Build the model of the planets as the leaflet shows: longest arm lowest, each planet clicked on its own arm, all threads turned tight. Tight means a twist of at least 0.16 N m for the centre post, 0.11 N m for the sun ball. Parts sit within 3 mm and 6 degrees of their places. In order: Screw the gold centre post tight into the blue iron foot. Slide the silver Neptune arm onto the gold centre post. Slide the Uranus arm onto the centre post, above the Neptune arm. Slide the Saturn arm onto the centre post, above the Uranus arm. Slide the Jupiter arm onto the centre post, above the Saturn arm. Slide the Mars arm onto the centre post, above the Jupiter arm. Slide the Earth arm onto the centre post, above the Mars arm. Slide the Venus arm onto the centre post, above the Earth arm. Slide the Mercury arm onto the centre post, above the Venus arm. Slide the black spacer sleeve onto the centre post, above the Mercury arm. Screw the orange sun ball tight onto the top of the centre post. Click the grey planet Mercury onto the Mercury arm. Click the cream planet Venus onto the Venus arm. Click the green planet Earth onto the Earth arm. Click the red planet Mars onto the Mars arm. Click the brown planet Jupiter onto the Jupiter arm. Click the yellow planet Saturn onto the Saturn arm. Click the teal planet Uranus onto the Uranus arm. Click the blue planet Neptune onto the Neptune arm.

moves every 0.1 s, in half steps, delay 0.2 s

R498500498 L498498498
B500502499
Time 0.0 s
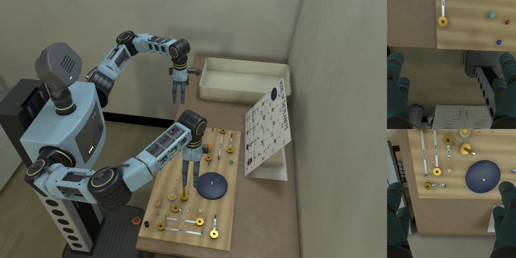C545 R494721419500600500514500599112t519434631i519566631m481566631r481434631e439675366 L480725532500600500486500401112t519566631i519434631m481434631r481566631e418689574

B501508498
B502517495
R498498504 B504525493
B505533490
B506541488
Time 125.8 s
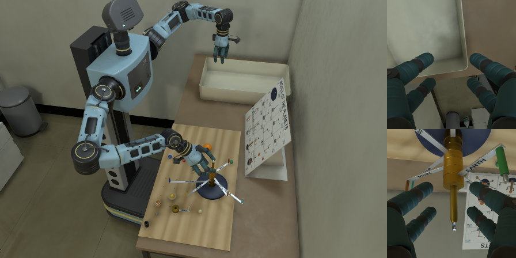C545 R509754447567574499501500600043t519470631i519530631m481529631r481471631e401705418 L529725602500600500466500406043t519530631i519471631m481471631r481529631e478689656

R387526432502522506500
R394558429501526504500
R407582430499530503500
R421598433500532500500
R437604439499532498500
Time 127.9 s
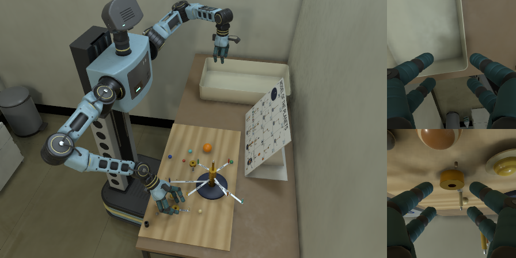C545 R477783417562574474538500592043t519470631i519530631m481529631r481471631e380700422 L529725602500600500466500406043t519530631i519471631m481471631r481529631e478688656

hold
hold
Rt500512500i500488500m500488500r500512500
hold
Rt500512500i500487500m500488500r500512500
Rt500502499i500495498m500496498r500504498
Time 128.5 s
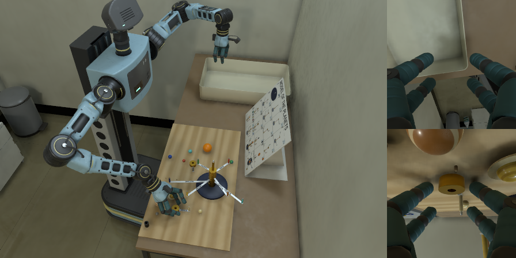C545 R478785417562574474538500592039t519473631i519528631m481527631r481473631e381701421 L529725602500600500466500406043t519530631i519471631m481471631r481529631e478688656

Rt500508496i500485494m500489495r500511495
Rt500514494i500476489m500482491r500518491
R498492501t500515494i500476490m500482492r500518492
R498478501t500517494i500474489m500487494r500513494
R501452502499502498500m500491496r500509496
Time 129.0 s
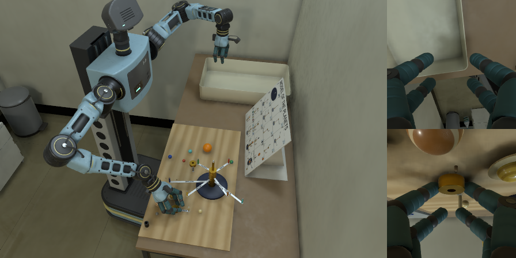C545 R478785417562574474538500592026t519479630i519521631m481510627r481490627e381701421 L529725602500600500466500406043t519530631i519471631m481471631r481529631e478688656

R506420506
R514390510498504497500
R524370515499504496500e472486509
R536362521498508494500
R549364527497512492500
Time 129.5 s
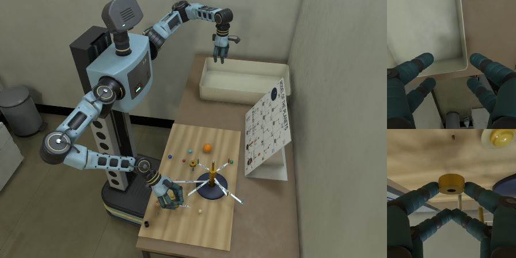C545 R479773418562574473539501592026t519479630i519521631m481506626r481494626e377697423 L529725602500600500466500406043t519530631i519471631m481471631r481529631e478688656

R564378541497514492500
R582400558498514497500
R599422576500512500500
R609440586501510502500
R605454588502510503500e669518493
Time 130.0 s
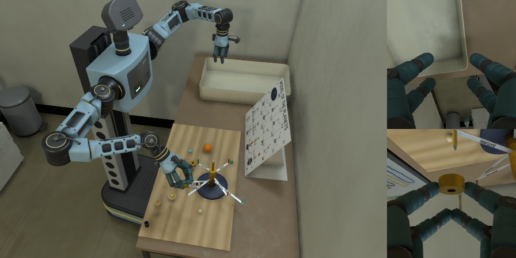C545 R490746424562571467547500588026t519479630i519521631m481506626r481494626e383699420 L529725602500600500466500406043t519530631i519471631m481471631r481529631e478688656

R599466586502508503500e661506510
R580478572502506503500
R557490553501504502500
R531498532
R512502514
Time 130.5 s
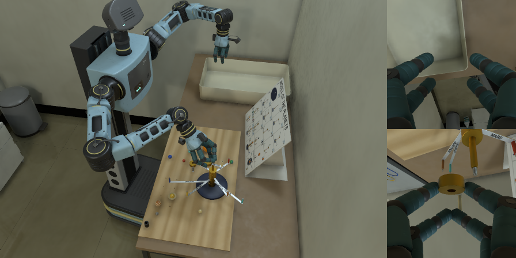C545 R512737442557573464553500585026t519479630i519521631m481506626r481494626e417702419 L529725602500600500466500406043t519530631i519471631m481471631r481529631e478689656

R502502503502500499500
R497500499
hold
hold
R496508501
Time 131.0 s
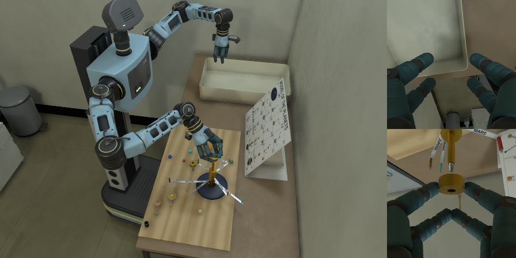C545 R517737446557574464554500584026t519479630i519521631m481506626r481494626e424703421 L529725602500600500466500406043t519530631i519471631m481471631r481529631e478689656

R496516501
R496526501
R497530499
R497538499
R497544499
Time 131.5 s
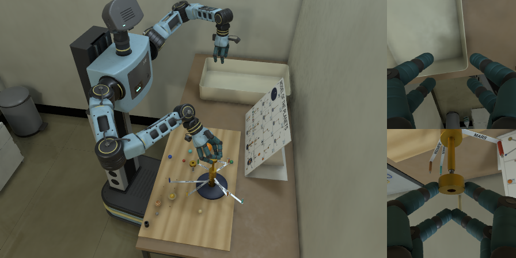C545 R517740446557574464554500584026t519479630i519521631m481506626r481494626e424704421 L529725602500600500466500406043t519530631i519471631m481471631r481529631e478689656

R496558501
R497564499
R497556499
R497540499
hold
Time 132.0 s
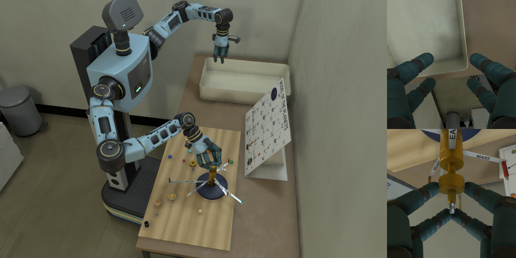C545 R517752446557574464554500584026t519479630i519521631m481506626r481494626e423707421 L529725602500600500466500406043t519530631i519471631m481471631r481529631e478689656

hold
R497500499
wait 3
Rt499512496i501480493m500494497r500506497
Rt500504499i500493498m500498499r500502499
Rt500499500i500501500m500501500r500499500
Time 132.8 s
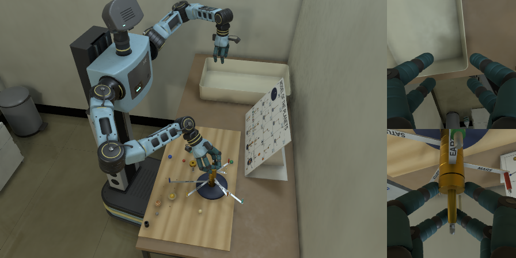C545 R516755446557574464554500584026t519479630i519521631m481506626r481494626e423709421 L529725602500600500466500406043t519530631i519471631m481471631r481529631e478689656

Rt500497500i500503500m500503500r500497500
Rt500495500i500504500m500505501r500495501
Rt500490500i500508499m500516503r500484503
Rt500494501i500506500m500518504r500482504
Ri500503500m500516504r500484504
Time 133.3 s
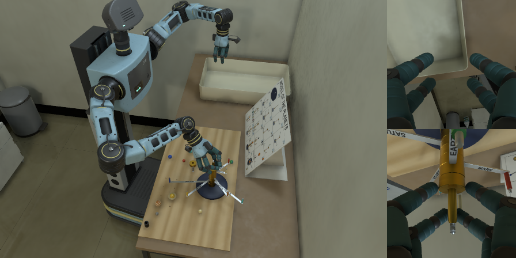C545 R516755446557574464554500584034t519475630i519525631m481510627r481490627e423709421 L529725602500600500466500406043t519530631i519471631m481471631r481529631e478689656

Rm500510502r500490502
hold
Rm500503500
Rr500498500
R497498502
R486494507
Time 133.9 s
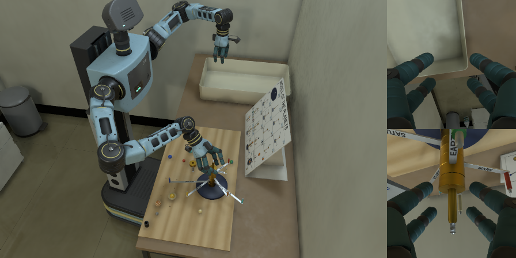C545 R516755446557574464554500584043t519470631i519530631m481529631r481472631e423709421 L529725602500600500466500406043t519530631i519471631m481471631r481529631e478689656

R474488515
R459480525502492503500
R448474537504482509500
R433468557508464519500
R422470577511448527500
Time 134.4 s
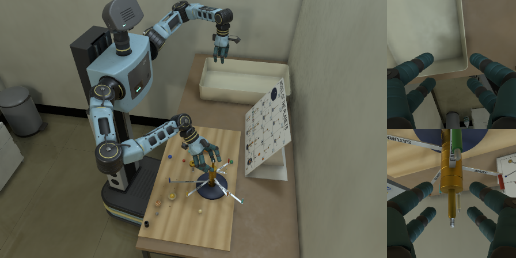C545 R512753449557575466552500585043t519470631i519530631m481529631r481471631e421709421 L529725602500600500466500406043t519530631i519471631m481471631r481529631e478689656

R426484601513434537500
R438504616510426544500e521482503
R468542613506418549500
R490578596500414550500
R503608565495410547500
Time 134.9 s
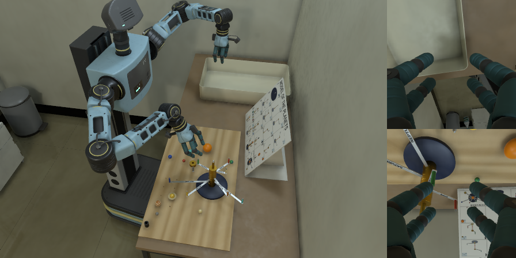C545 R497750469546588493512501599043t519470631i519530631m481529631r481471631e416705419 L529725602500600500466500406043t519530631i519471631m481471631r481529631e478689656

R502618539490412543500
R500612517489420534500
R494598506489434527500
R496572501490452517500
R494550499492470510500
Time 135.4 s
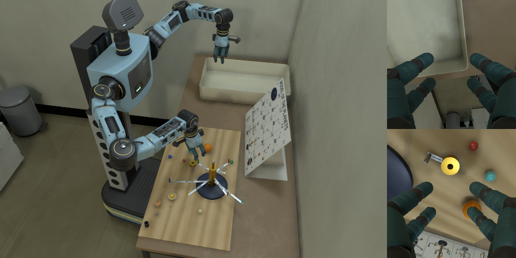C545 R497773480514599507451501587043t519470631i519530631m481529631r481470631e432710425 L529725602500600500466500406043t519530631i519471631m481471631r481529631e478688656

R497528499
R497512499
hold
hold
R499504498
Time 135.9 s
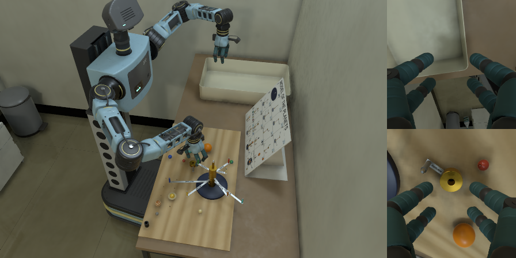C545 R496782480506600505436500577043t519470631i519530631m481529631r481470631e436714428 L529725602500600500466500406043t519530631i519471631m481471631r481529631e478688656

R499508498
R500518500
R500524500
R500524500
R498518501
R497510499502500499500
